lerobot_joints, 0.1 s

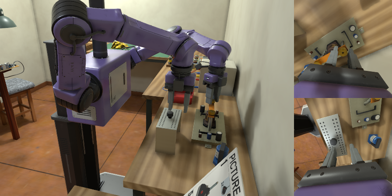R joints 165 26 35 113 -7 -85 159, 415 -150 982, 0 0 -100, 100 -3 0, 43. L joints 120 21 68 82 87 103 161, 536 73 930, 0 1 -100, 65 76 0, 33. Torso joints 607. Base. Camera 492 -858 1329, -24 88 -41, 96 27 1
{"right_j1.pos": 164.5, "right_j2.pos": 26.1, "right_j3.pos": 34.6, "right_j4.pos": 113.0, "right_j5.pos": -7.2, "right_j6.pos": -85.0, "right_j7.pos": 158.7, "right_grip.pos": 45, "left_j1.pos": 120.2, "left_j2.pos": 21.5, "left_j3.pos": 68.1, "left_j4.pos": 82.1, "left_j5.pos": 86.7, "left_j6.pos": 103.0, "left_j7.pos": 161.0, "left_grip.pos": 35, "t1.pos": 607.2, "forward.pos": 0.0, "left.pos": 0.0, "turn_left.pos": 0.0}

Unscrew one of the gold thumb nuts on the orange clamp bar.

{"right_j1.pos": 164.4, "right_j2.pos": 26.1, "right_j3.pos": 34.6, "right_j4.pos": 113.0, "right_j5.pos": -7.2, "right_j6.pos": -84.9, "right_j7.pos": 158.7, "right_grip.pos": 45, "left_j1.pos": 120.3, "left_j2.pos": 21.3, "left_j3.pos": 68.1, "left_j4.pos": 81.6, "left_j5.pos": 86.8, "left_j6.pos": 103.5, "left_j7.pos": 160.4, "left_grip.pos": 38, "t1.pos": 607.4, "forward.pos": -0.1, "left.pos": 0.0, "turn_left.pos": 0.0}
